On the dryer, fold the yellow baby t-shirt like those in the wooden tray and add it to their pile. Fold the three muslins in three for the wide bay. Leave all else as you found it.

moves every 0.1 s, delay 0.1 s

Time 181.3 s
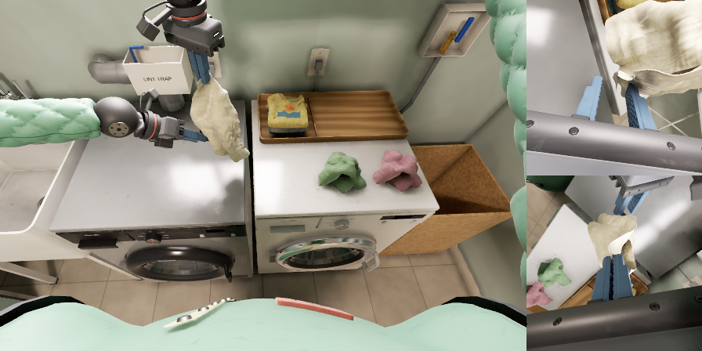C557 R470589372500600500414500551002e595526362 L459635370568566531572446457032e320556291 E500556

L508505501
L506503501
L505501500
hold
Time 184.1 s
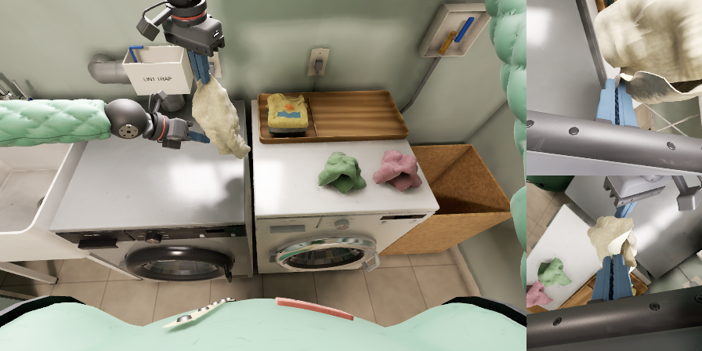C557 R469589372500600500414500551002e595526362 L463637371568567531572446457002e322558295 E500556

R501499498500508500500 L496498497502509507500
R502499499500510501500 L491496498502511509500
R502500499500510501500 L488494498501511509500
R502501499500511500500 L483492499501512509500e500487501
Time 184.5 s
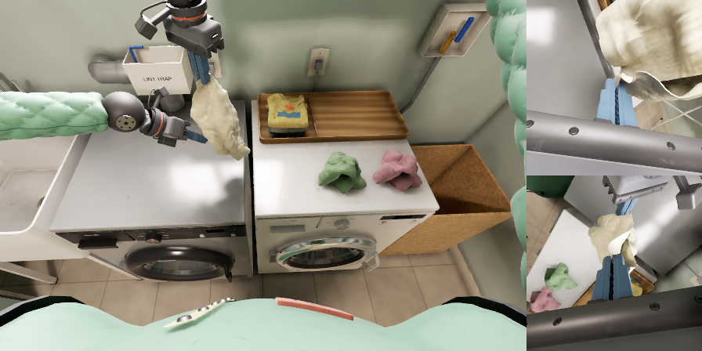C557 R470589372500600500421500561002e596526362 L459636370564573523571455446002e322554296 E500556

R501501498500511500500 L480491499502512509500e499487499
R501500498500510500500 L477490499502512509500
R501501498500510500500 L477488499502511509500
R501501499500510500500 L475487499501512509500
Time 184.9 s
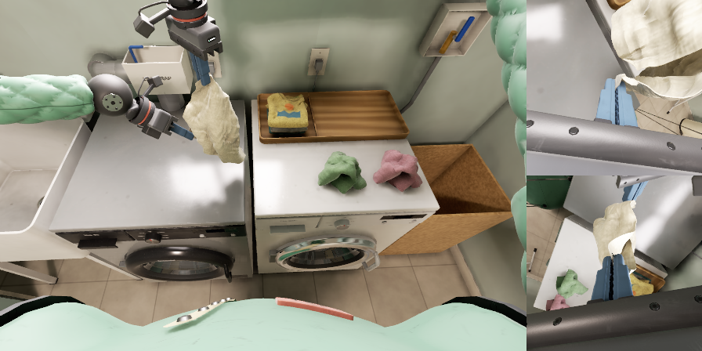C557 R470590372500600500431500572002e596526362 L450632370558580515566465433002e320549292 E500556

R501502499500511500500 L475486500501512509500
R501502499500511500500 L477487500502511509500
R501503499500510500500 L478487500502511510500
R502503499500510500500 L480486500502512510500
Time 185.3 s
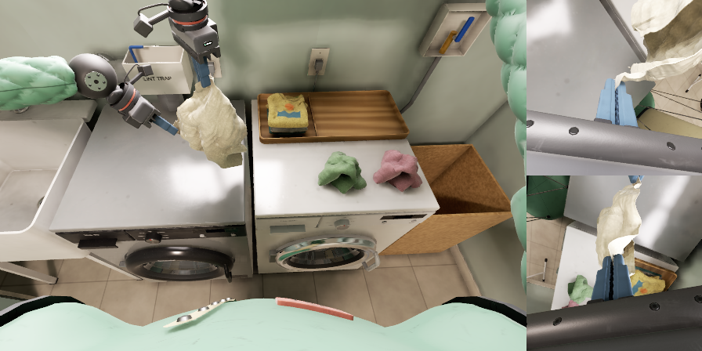C557 R470592372500600500443500582002e595526362 L439627371549587508558475422002e319546288 E500556

R502502498500510500500e496500501 L483485500502512509500
R501502498500511500500 L485484500502512509500
R501501498501510500500 L486483499501511509500e504488507
R501503499500510500500 L486480499501511509500
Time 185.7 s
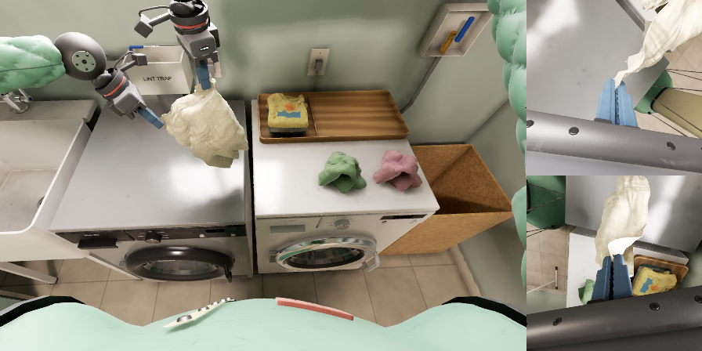C557 R470593372500600500456500590002e595525362 L432621371539592503546483413002e319542288 E500556

R502502499500510501500 L487477500502511509500
R501501499500511500500 L488475500502512509500
R501502498500511500500 L488474500502512509500
R501502498500510500500 L488473500501512509500
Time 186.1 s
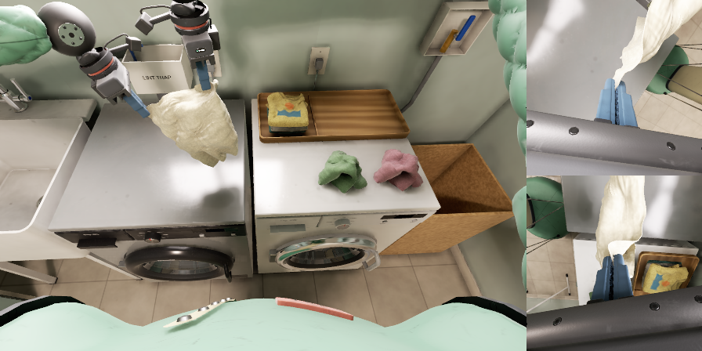C557 R470594372500600500470500595002e595525362 L426611372527596500533491406002e319537288 E500556

R501502499500510500500 L488474500501511509500
R501501499501511500500 L489475500502511510500
R501501499501511500500 L490476499502512509500e505486508
R501500498500510500500 L492479499502512509500e506487510
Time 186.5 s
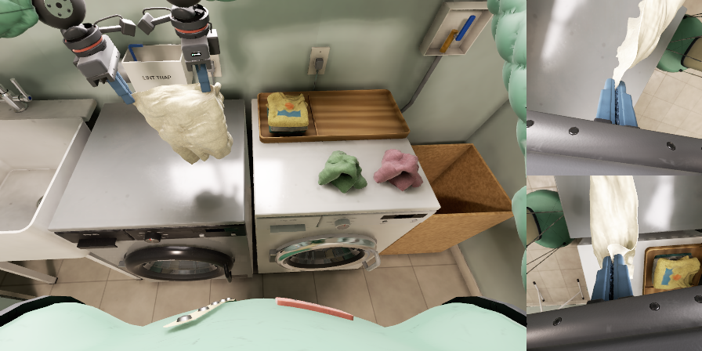C557 R470595372500600500484500599002e595525362 L421601372514599499518496402002e320533288 E500556

R501500498500510501500 L493482500502511509500
R501500499500510500500 L495488500502511509500
R502499499500510500500 L497491500501511509500
L499495499501507506500
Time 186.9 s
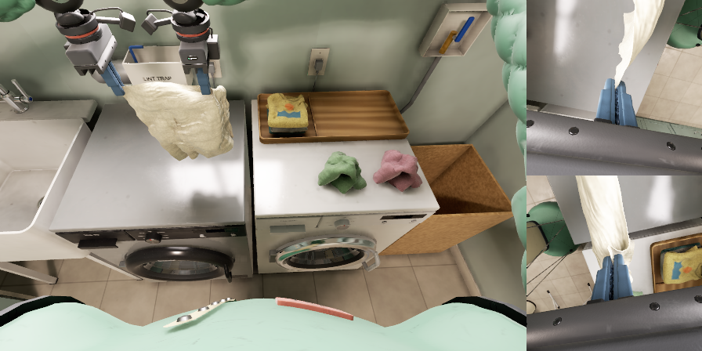C557 R470596372500600500499500600002e595525362 L419597373502600500502500400002e322530291 E500556

hold
R501498499500501500500
hold
hold
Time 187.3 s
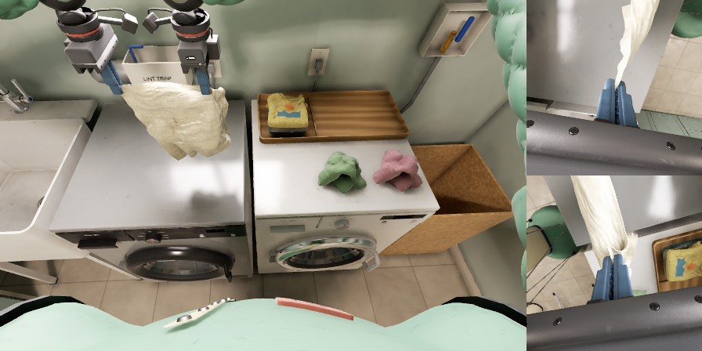C557 R470596372500600500501500600002e595525362 L418596372500600500500500400002e322530291 E500556

hold
hold
hold
L500498499500501500500
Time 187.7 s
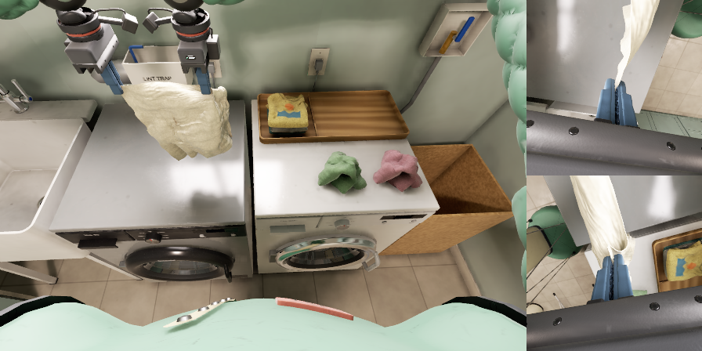C557 R470596372500600500501500600002e595525362 L418596372500600500500500400002e322530292 E500556

R501499498 L498498499
L495498499
L493498498
L493498498
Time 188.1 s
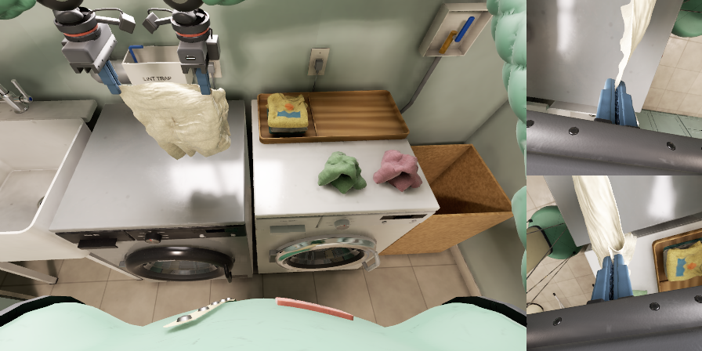C557 R470596372500600500501500600002e595525362 L417596373500600500499500400002e321530291 E500556

L493498499
L495498499
L496498499
hold
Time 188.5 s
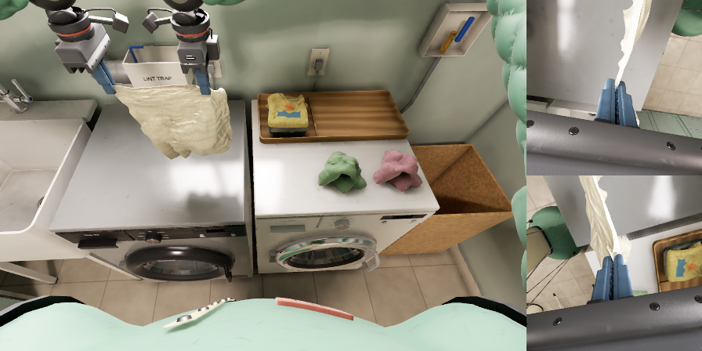C557 R469596372500600500501500600002e595525362 L414596372501600500499500400002e320531288 E500556

hold
hold
hold
hold
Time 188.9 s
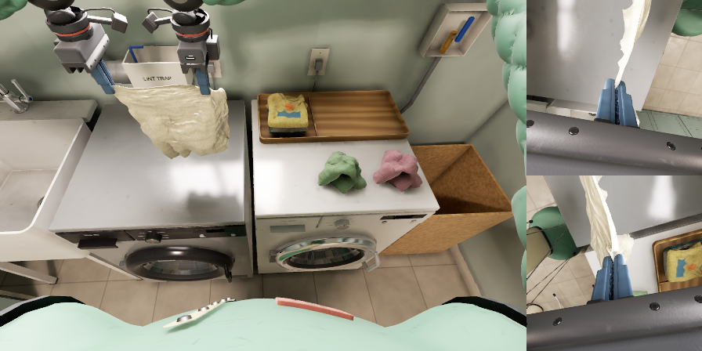C557 R469596372499600500501500600002e595525362 L414596372501600500499500400002e320531288 E500556

hold
hold
R502499502 L499499502
R500499507 L498499506
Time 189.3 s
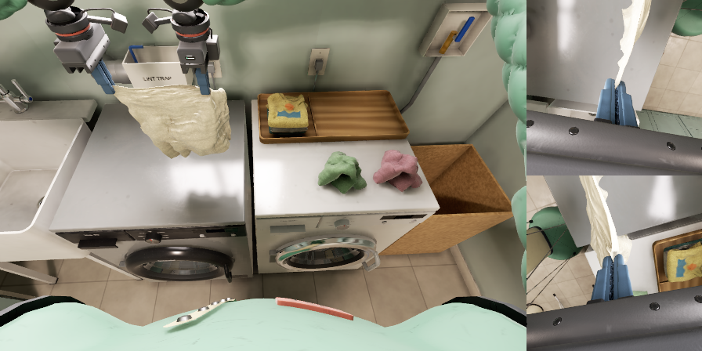C557 R469596372499600500501500600002e595525362 L414596373501600500499500400002e320531288 E500556

R498500513 L496499513
R496500519 L494500519e507495514
R494501525 L493501525
R493501529 L492500530
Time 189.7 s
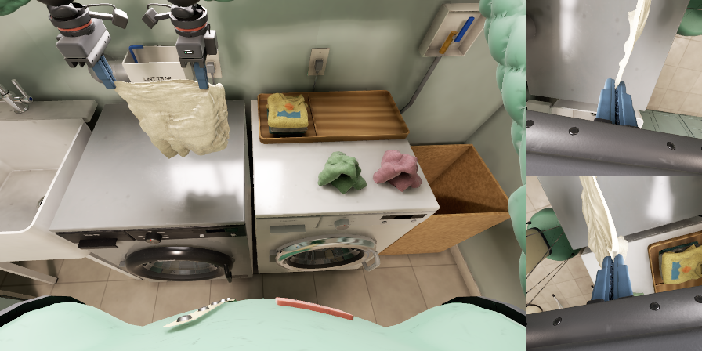C557 R467597380499600500501500600002e592527363 L411597381501600500499500400002e322530292 E500556

R492501533 L491501533
R491501536 L490501536
R490502538e475507505 L489502537e514498525
R490502538 L489502538e516497527
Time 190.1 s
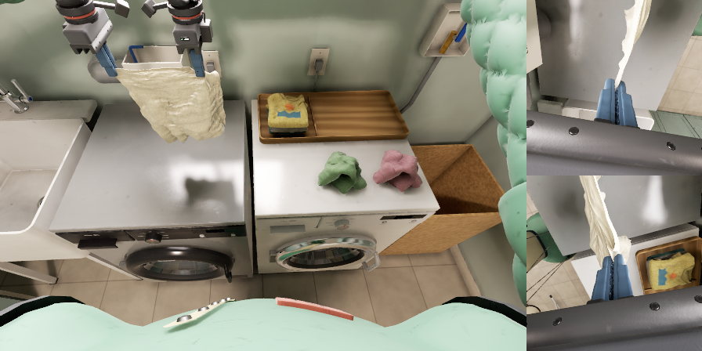C557 R463598393500600499501501600002e587529364 L408598393501600499499499400002e325530297 E500556

R489502538 L489502538e517499528
R490503536 L490503536e517501528
R491504534 L491503534e517502527
R492504532 L492503532e517501526
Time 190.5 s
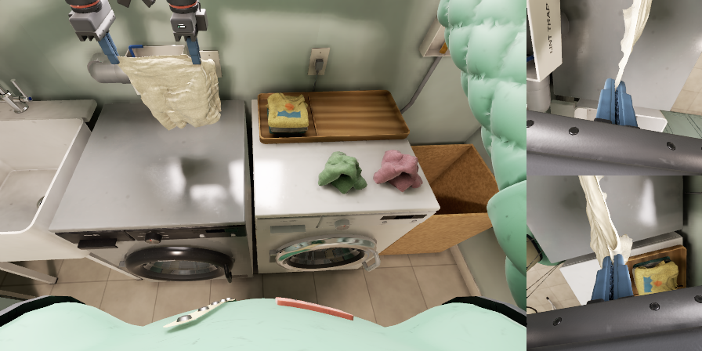C557 R458600409500600499501501600002e579530365 L404600409500600499499499400002e330529305 E500556

R493504527 L493504527
R494503523 L494505522
R496504515 L496505515
R498506509 L498505510
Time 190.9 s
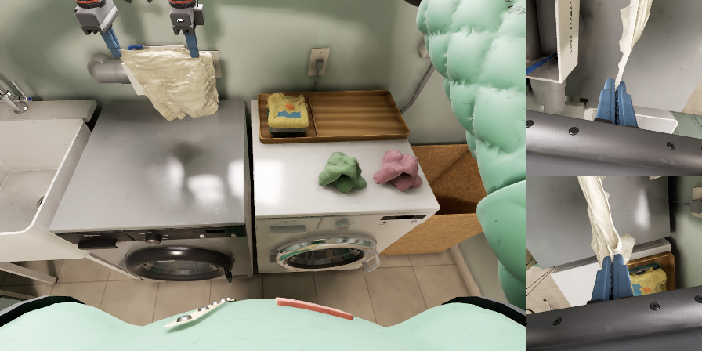C557 R455603420500600499501501600002e570534366 L401603420500600500500500400002e335529312 E500556

R500509502502500500500 L499509502501500501500
R501513497 L500513496502500500500
R501518492503500500500 L501518491503500500500
R501522488503500500500 L501521489503500500500
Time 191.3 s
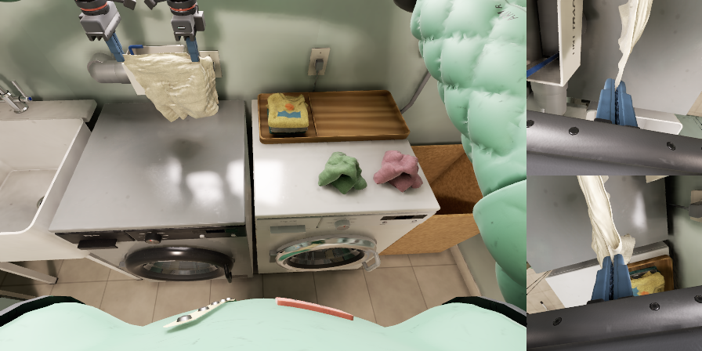C557 R454608420500600501501499600002e570535366 L400608421500600502500502400002e335531312 E500556

R502523486503500500500 L501523487503500500500e499511501
R502522485502500500500 L501523485503500500500e498509499
R502520484503500500500 L501519483504500500500
R502516482505500500500 L501515482505500500500
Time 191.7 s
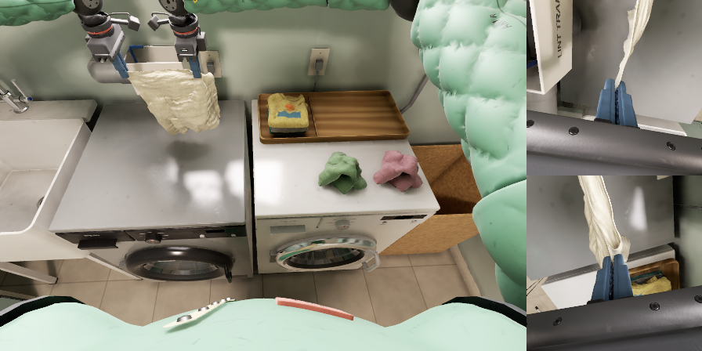C557 R454618415500600505501495600002e572539367 L400618416500600506500506400002e332534309 E500556

R501514480506500500500 L501513480505500500500
R501512477506500500500 L500513477505500501500
R501512475505500500500 L501513475505500501500
R502512474505500500500 L501513474506500500500
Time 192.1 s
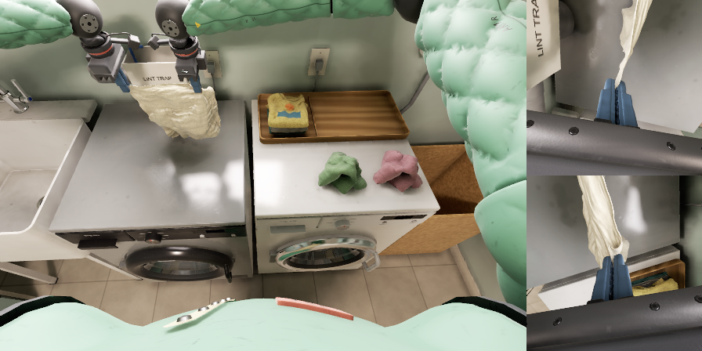C557 R454624407500599513501487599002e574540367 L400624408500599513500513401002e327538302 E500556

R502513474505500499500 L501513474506500500500e492508486
R501514474505500499500 L500512474505500500500e491507484
R501515474506500500500 L501513474505500500500e491508484
R502515474506500500500 L501515473506500500500e491510483
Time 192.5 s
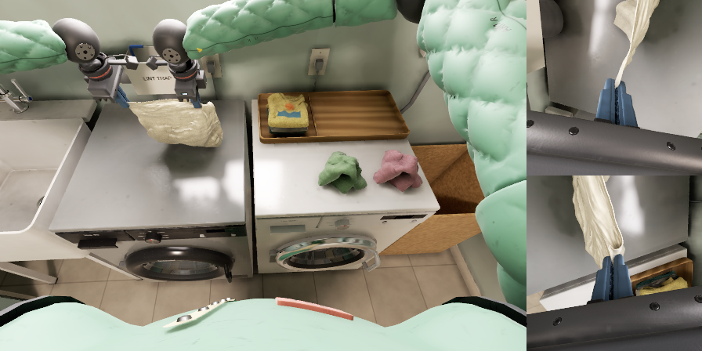C557 R454630397500598521500479598002e575540367 L400630397500598521500521402002e322540293 E500556

R502515473506500500500 L501515473506500500500
R501516471506500500500 L501516472506500500500
R501517471506500500500 L501517471506500501500
R501517472506500500500 L501517471506500501500
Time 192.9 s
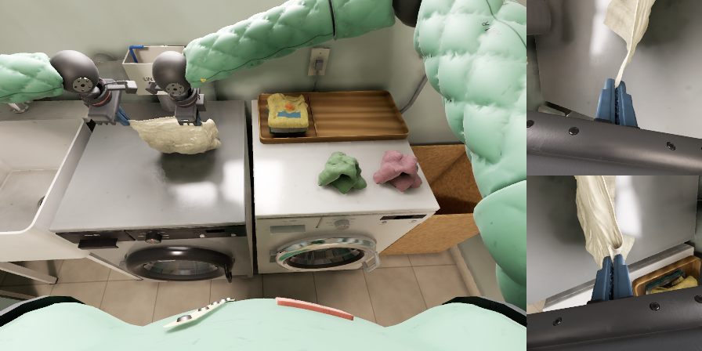C557 R454638386500595530500470595002e574542367 L400638386500596529500529404002e317545284 E500556

R501517472506501500500e485508501 L501517472506500500500
R502518471506500500500 L501517472507500500500
R502518471506500499500 L500518471506500500500
R502518473506500499500 L501518473506501500500
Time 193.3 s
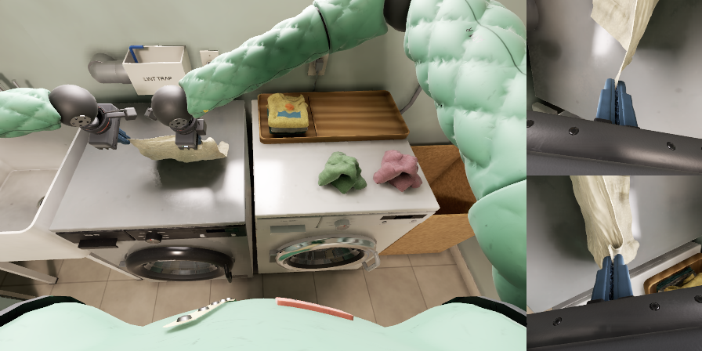C557 R454646374500592539501461592002e569545368 L400646374500592538500538408002e313551272 E500556

R501520472506500500500 L501520472506500500500
R502521472506500500500 L501521472506500500500
R501520473506500500500 L501520473506500500500
R501521473506500500500 L501520473507500501500
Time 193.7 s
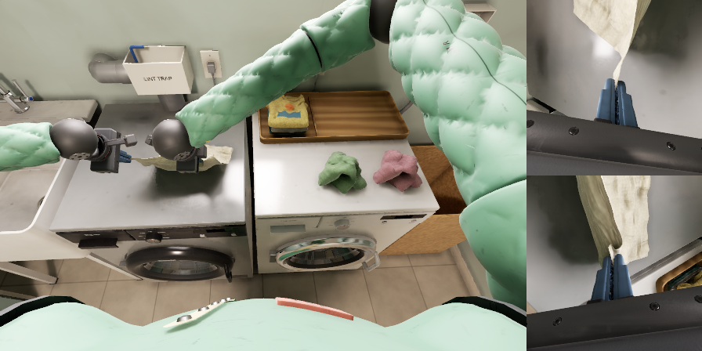C557 R454655362500589546500454589002e563551368 L400655363501589546500546411002e311555264 E500556

R501519476506501500500 L501519475507500501500
R502519475506500500500e478517498 L501519476506500500500
R501519476505500500500 L501519476505500500500
R501520476504500500500 L500520476504500500500
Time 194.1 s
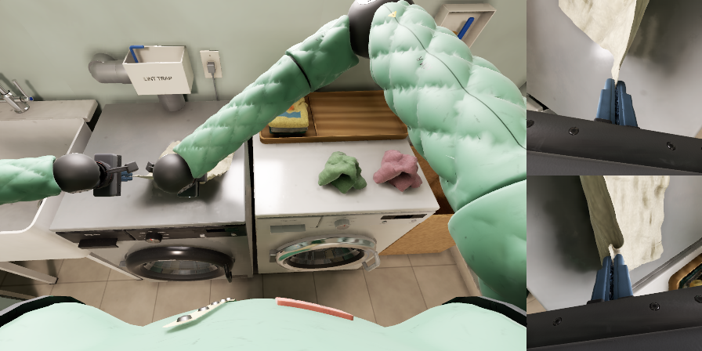C557 R454663354500585553501447585002e558556368 L400663354500585553500553415002e310557260 E500556

R501521476504500500500 L501521476504500500500
R502522476504500499500 L501522476504500500500
R501519478504500499500 L501519478504500500500
R502517481504500500500 L501516481503500500500
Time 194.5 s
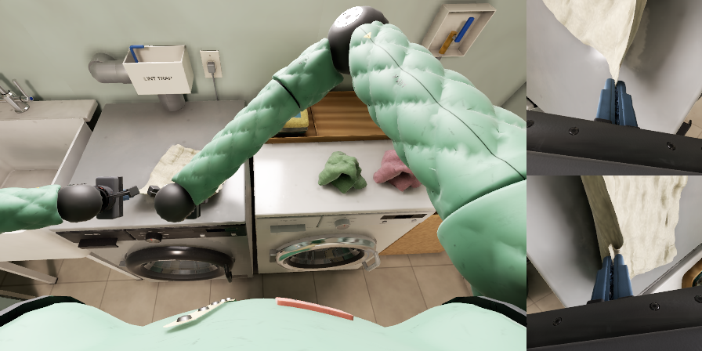C557 R454673344500581558500442581002e548566367 L400673344501581558500558419002e310560256 E500556

R501513485504500500500 L501512485503500500500
R502508490503500500500 L501508490504500501500
R501502495 L501503495
L501500498501500500500
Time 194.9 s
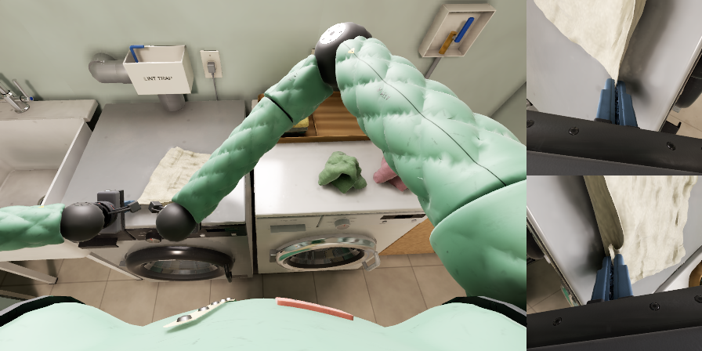C557 R454677339500579561500439579002e545571366 L400677340500579562500562421002e310562256 E500556

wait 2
R501499499
hold
L500498499
R501499500 L499498500
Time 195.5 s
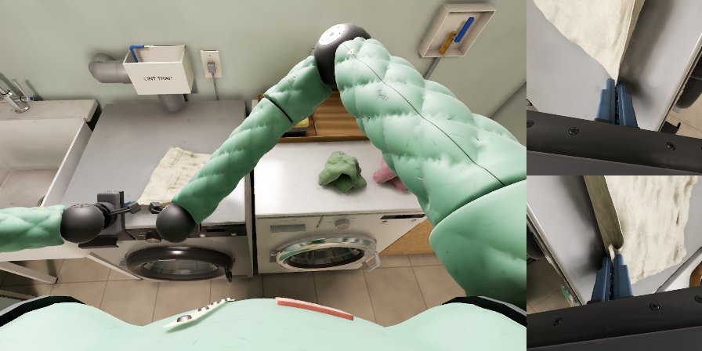C557 R454677339500579561500439579002e545571366 L400677340501579561500561421002e310562256 E500556

hold
hold
hold
R502499498501500500510
R502499498501500500507
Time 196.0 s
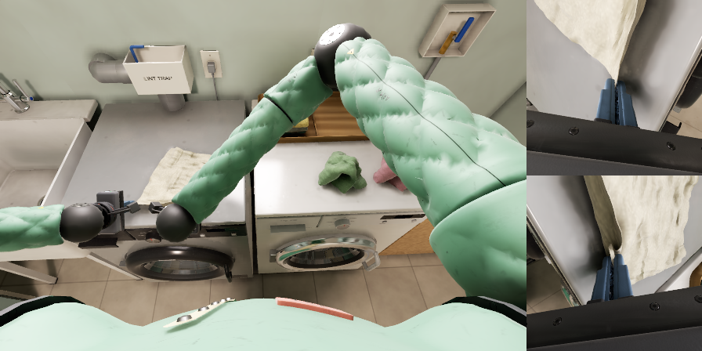C557 R454677340500579562500438579002e545571366 L400677340501579561500561421002e310562256 E500556

hold
R501498499
R500498499500500500507
R500497499
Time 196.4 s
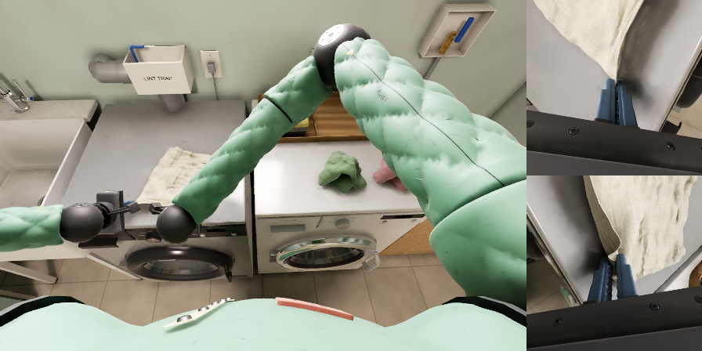C557 R454677339500579562500438579008e545571366 L400677340501579561500561421002e310562256 E500556

R501497498500500500510
R501496498
R501495496
R502494494e497497500
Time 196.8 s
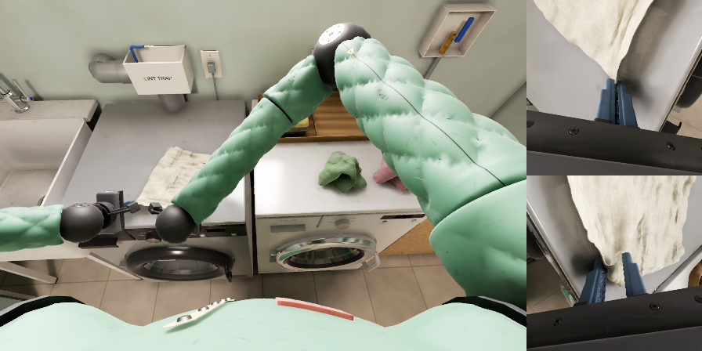C557 R454676339500579562500438579022e544571366 L400677340501579561500561421002e310562256 E500556

R502491491e496496500
R502489489e496496500
R503487488
R504486490
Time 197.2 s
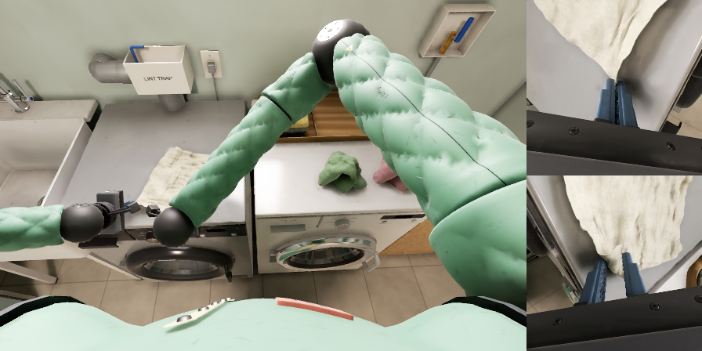C557 R455673335500579562500438579022e543569366 L400677340501579561500561421002e310562256 E500556

R505487495498503501503
R507488501494507502500
R511488508491511503503
R514487515490512504500
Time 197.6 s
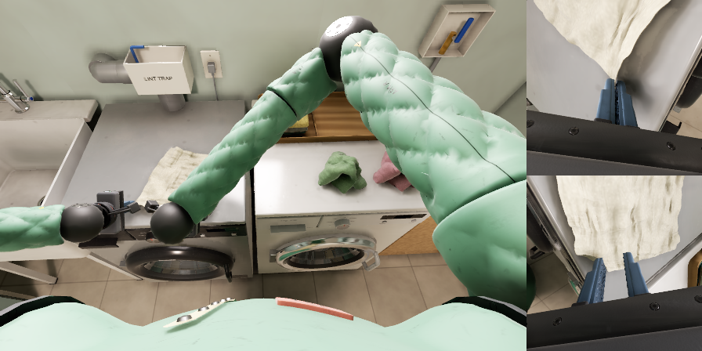C557 R457668335503583556509444583026e550568367 L400677340501579561500561421002e310562256 E500556

R517487522490512505500
R519486528491512504500
R521486531491511504505
R522485536491512504500e545491500
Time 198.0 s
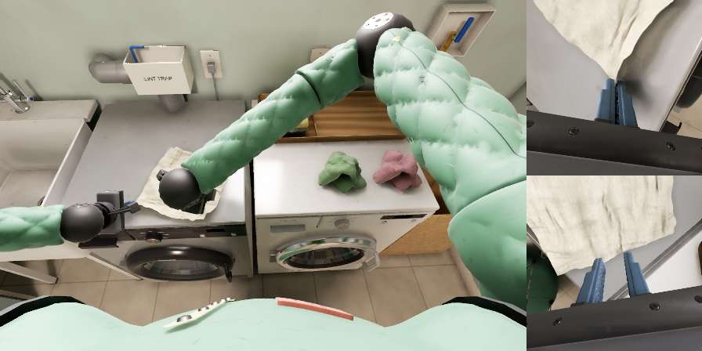C557 R463663344506589544524455586031e564567368 L400677340501579561500561421002e310562256 E500556

R523486537491511504500e543492498
R523486539490511504500e542495496
R523487539490511504504e540496495
R523487538491512504500
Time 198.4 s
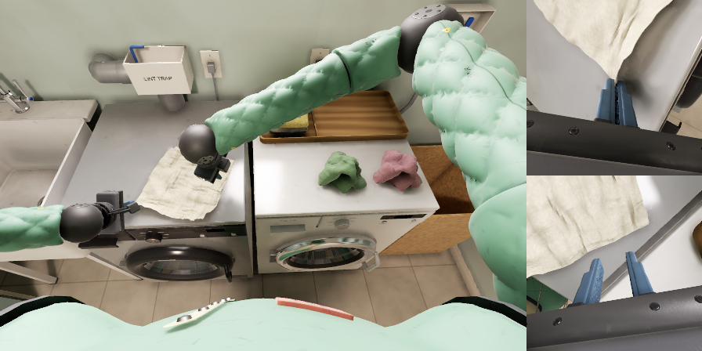C557 R474658362507596528543472586035e587563366 L399677340501579561500561421002e310562255 E500556

R521488536491512504500
R519489533491511504500
R517490530491512504505
R515491525491512504500
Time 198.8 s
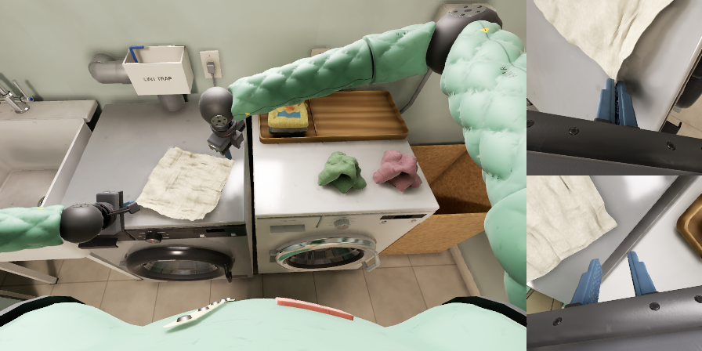C557 R481653377505599514558486580040e600563363 L399677340501579561500561421002e309562255 E500556

R511493518491511504500
R508495511491511504500
R505497505492509503500
hold
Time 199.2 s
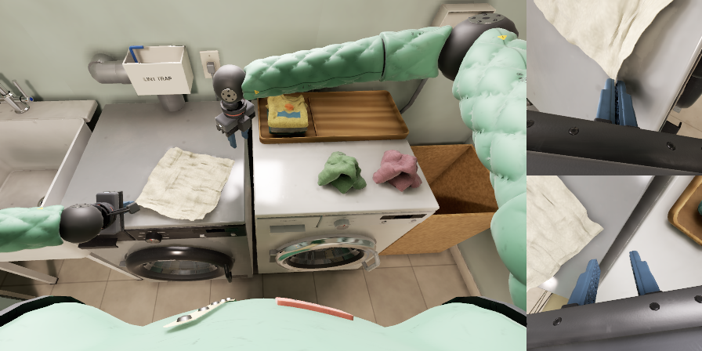C557 R485652383501600501570499571040e605566361 L399677340501579561500561421002e309561255 E500556

R501499499499501501503
hold
hold
hold
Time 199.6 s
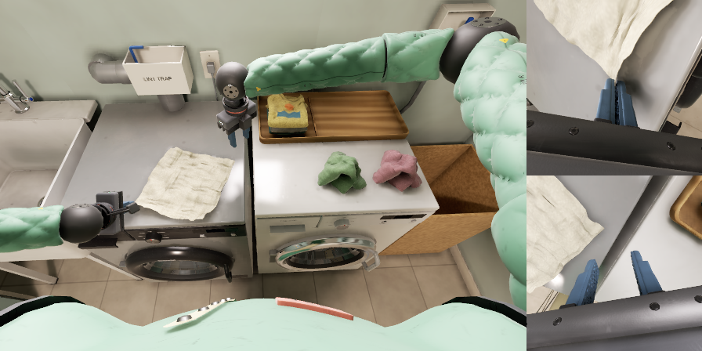C557 R485652383500600500571500570043e606566361 L399677340501579561500561421002e309561255 E500556

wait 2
R500499496505494499497
R499500493510487498496e491491504
R497500486513484498500
R495501480513484498500
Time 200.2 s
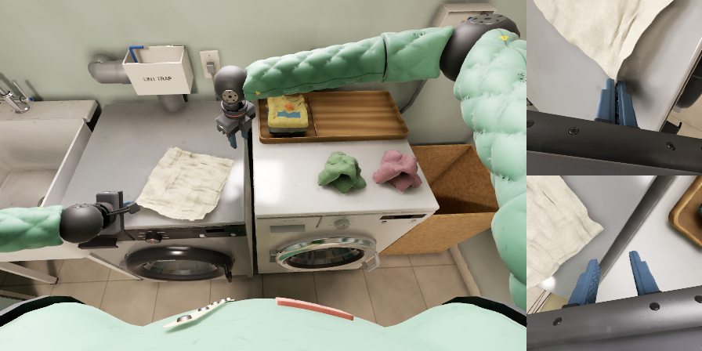C557 R484652381501600509562492578039e604563362 L399677340501579561500561421002e309561255 E500556

R493503472512484498500
R492504467512484498496
R490504462512484498500
R489505460512485498500e477501506
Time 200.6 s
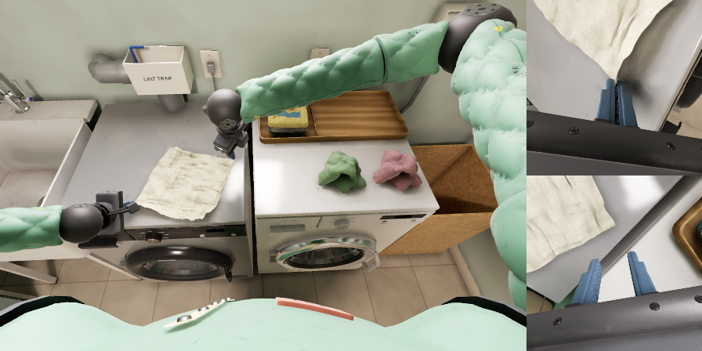C557 R481654370500596527543476587035e600562363 L399677340501579561500561421002e309561255 E500556

R488506457512485498500e473500507 L501499499
R487507454512484498497
R486507453512484498500
R486508453512485498500
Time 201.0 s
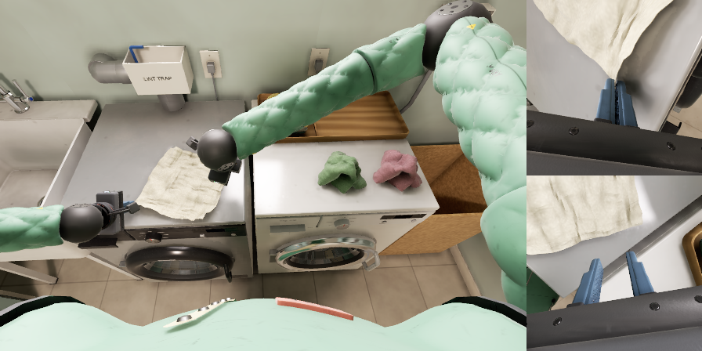C557 R475657352495590543521459589032e587563366 L399677340501579561500561421002e309561255 E500556

R486508455511485498500e458507505
R486508456511484497497
R486507460512484497500
R487508464512485498500
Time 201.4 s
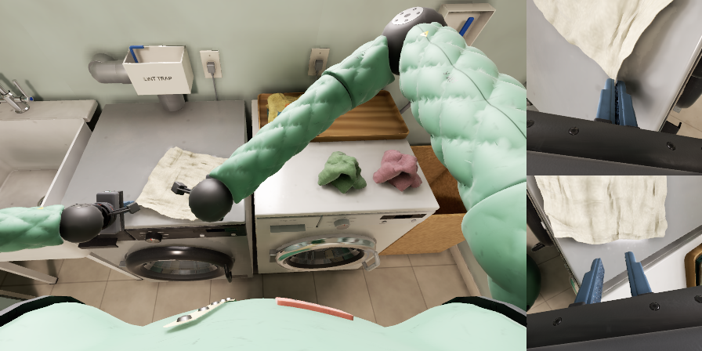C557 R469660334487582555500444583029e569566368 L399677340501579561500561421002e310562256 E500556

R488507469512485498500
R489507474512484498497
R490507482512484498500e462497497
R491508488511485498500e467493498
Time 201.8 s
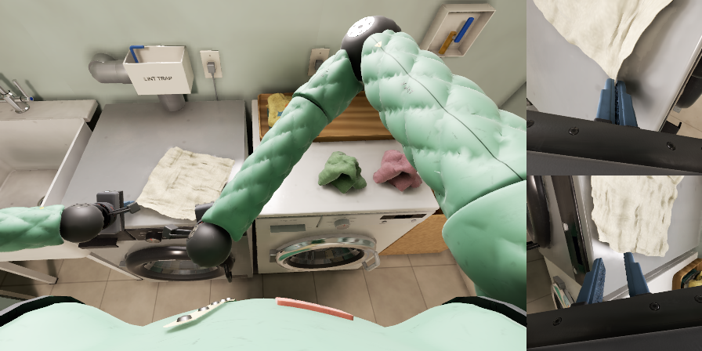C557 R464663323477573564483432572026e556568367 L400677340501579561500561421002e310562256 E500556

R492508496507491499500e478496498
R494509502e489498499
R495511507e493499499
R495513510500500500500e492497499
